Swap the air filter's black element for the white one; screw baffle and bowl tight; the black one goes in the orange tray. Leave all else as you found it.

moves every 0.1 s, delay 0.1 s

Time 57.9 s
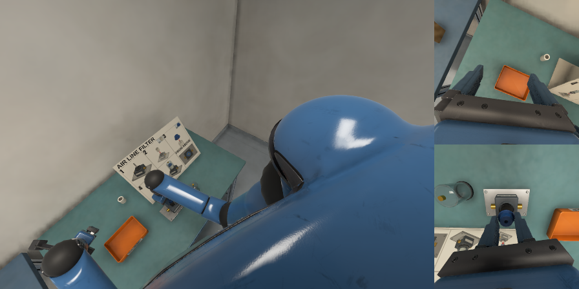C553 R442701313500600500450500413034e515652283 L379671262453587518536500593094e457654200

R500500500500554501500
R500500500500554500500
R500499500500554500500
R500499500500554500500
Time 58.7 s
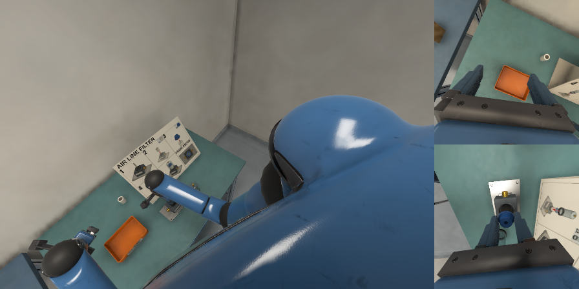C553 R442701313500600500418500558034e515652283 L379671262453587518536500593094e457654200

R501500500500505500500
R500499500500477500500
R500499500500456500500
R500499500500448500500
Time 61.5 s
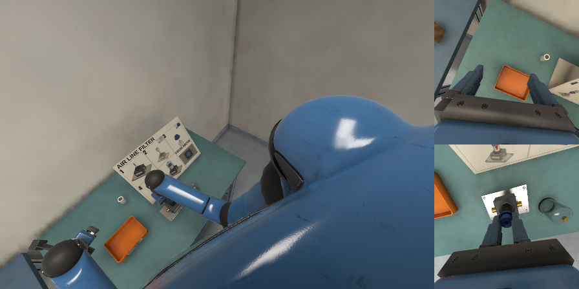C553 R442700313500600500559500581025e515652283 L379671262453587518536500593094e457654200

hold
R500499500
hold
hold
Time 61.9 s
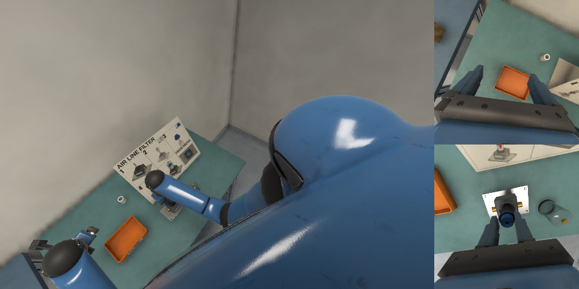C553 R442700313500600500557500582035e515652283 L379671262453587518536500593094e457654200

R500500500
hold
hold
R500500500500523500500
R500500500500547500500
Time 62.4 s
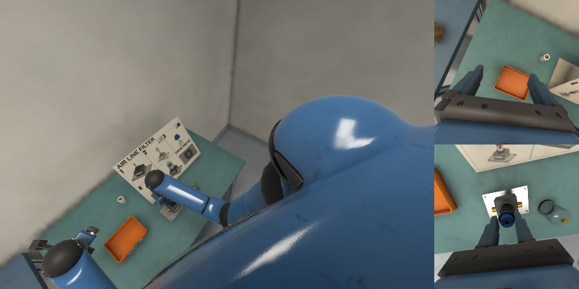C553 R442700313500600500561500579035e515652283 L379671262453587518536500593094e457654200

R500500500500554500500
R500500500500554500500
R501500500500554500500
R501500500500555500500
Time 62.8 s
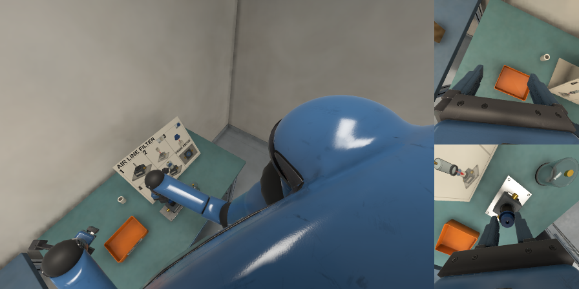C553 R442701313500600500600500509035e515652283 L379671262453587518536500593094e457654200

R500499500500555500500
R500499500500554500500
R500500499500554500500
R500500499500555500500
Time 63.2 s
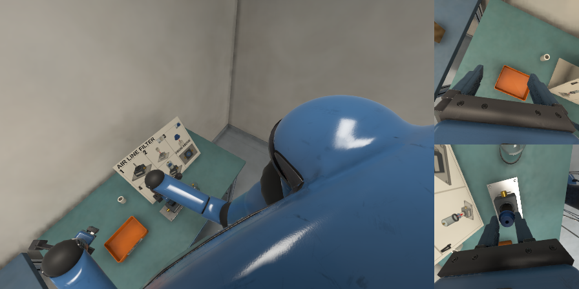C553 R442700313500600500574500432035e515652283 L379671262453587518536500593094e457654200

R500500500500555500500
R500500500500554500500
R500500500500554500500
R500499500500554500500
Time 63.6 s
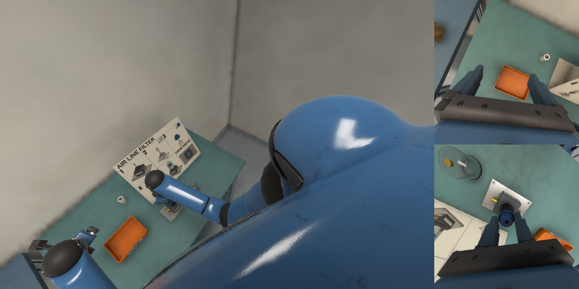C553 R442701313500600500489500401035e515652283 L379671262453587518536500593094e457654200

R500499500500555500500
R500500500500555500500
R500500500500554500500
R500500500500554501500
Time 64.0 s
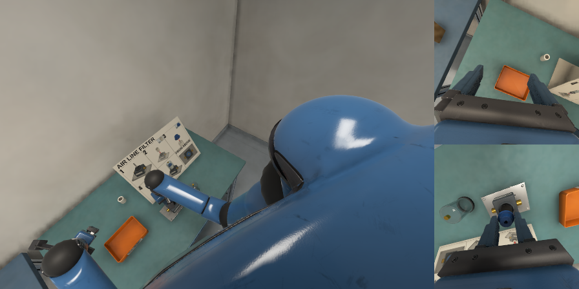C553 R442700313500600500425500434035e515652283 L379671262453587518536500593094e457654200

R501500500500555501500
R501500500500555500500
R500499500500554500500
R500499500500554500500
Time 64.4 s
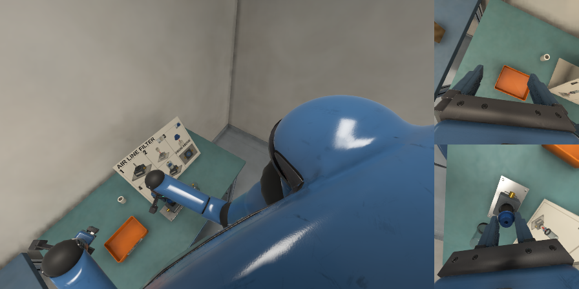C553 R442700313500600500401500511035e515652283 L379671262453587518536500593094e457654200

R500500500500555500500
R500500500500555500500
R500500499500554500500
R500500499500550500466
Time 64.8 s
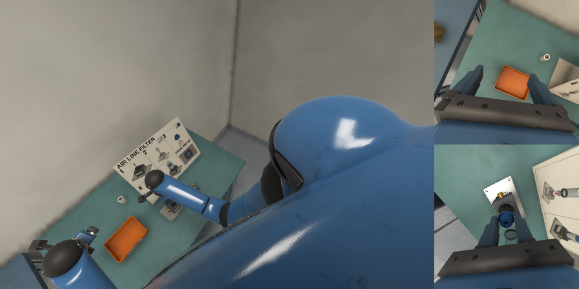C553 R442700313500600500442500581035e515652283 L379671262453587518536500593094e457654200

R500500500500530500500
R500499500500506501500
R500499500500478501500
R500500500500456500500
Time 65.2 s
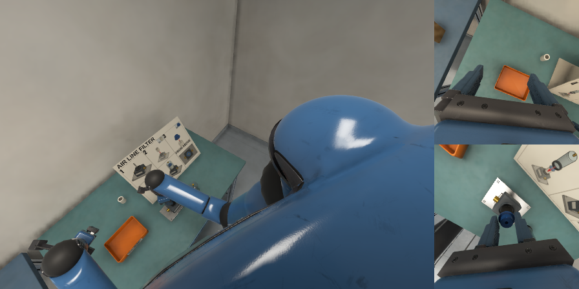C553 R442700313500600500468500595029e515652283 L379671262453587518536500593094e457654200

R500500500500447500500
R500500500500446500500
R500500501500446500500
R500500501500446500500
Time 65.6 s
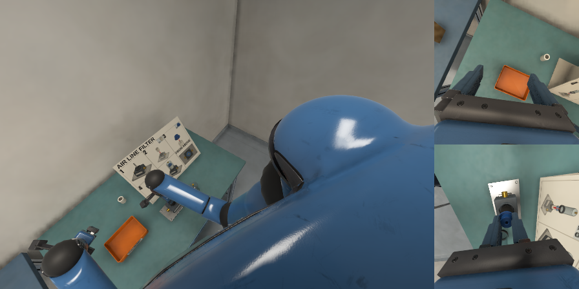C553 R442700313500600500410500544024e515652283 L379671263453587518536500593094e457654200

R500500501501446500500
R499500501500446500500
R499500501500446500500
R499500501500446500500
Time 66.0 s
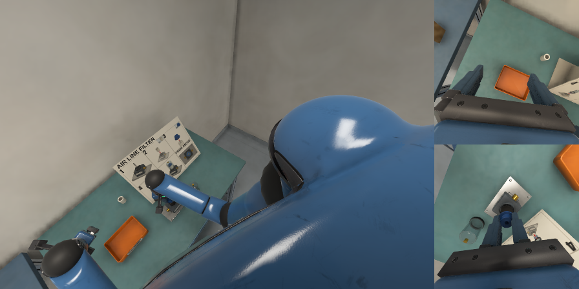C553 R442700313500600500407500463024e515652283 L379671263453587518536500593094e457654200

R499500501500446500500
R498500501500445501500
R498500501500445501500
R498500500500446501500
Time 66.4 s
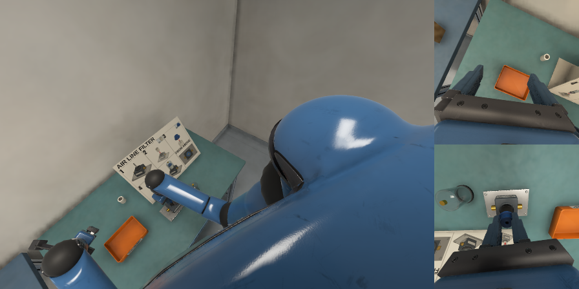C553 R442700313500600500464500407024e515652283 L379671263453587518536500593094e457654200

R498500500500446501500
R498500500500446501500
R498500500500446501500
R498500499500446500500
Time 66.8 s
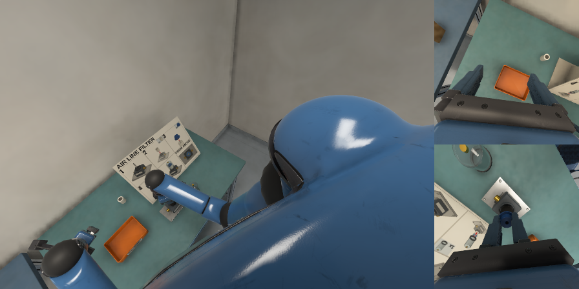C553 R442700313500600500545500410024e515652283 L379671262453587518536500593094e457654200

R498500499500446500500
R498500499499446501500
R498500499499446500500
R499500499500445500500
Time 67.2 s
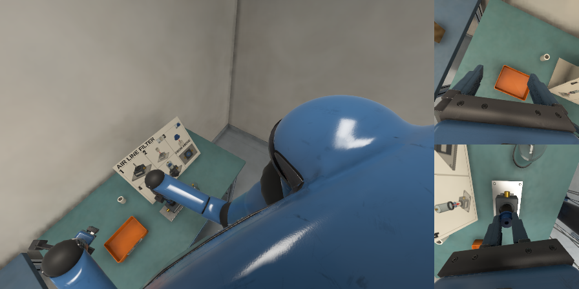C553 R442700313500600500596500472024e515652283 L379671262453587518536500593094e457654200

R499500499500445500500
R499500499500446500500
R499500499500446500500
R499500499500449500510
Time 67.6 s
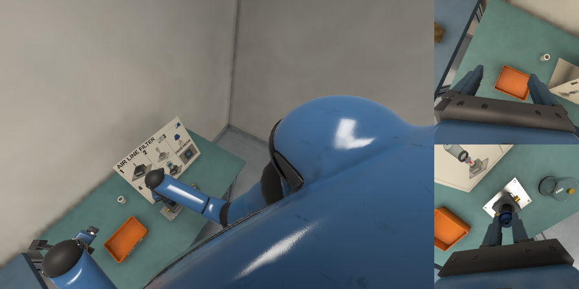C553 R442700313500600500585500552024e515652283 L379671262453587518536500593094e457654200

R500500499500468500500
R500500499500489500500
R500500499500498500500
hold
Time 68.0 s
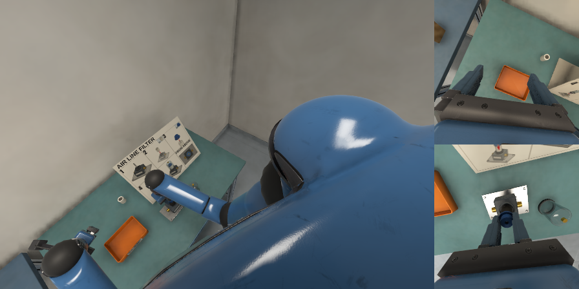C553 R442700313500600500559500581034e515652283 L379671262453587518536500593094e457654200

hold
hold
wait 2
R500500500500523500500
R500500500500547500500
